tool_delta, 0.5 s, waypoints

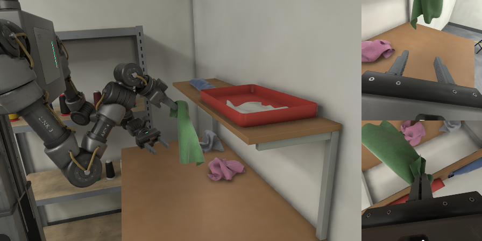R -39 223 902, 63 64 44, -32 -31 90, 3. L -120 447 1044, 62 27 -74, -78 13 -60, 57. Base. Camera 592, -2 30 95, 100 7 0

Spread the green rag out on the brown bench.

R500500500500500500497 L545493559477508497495
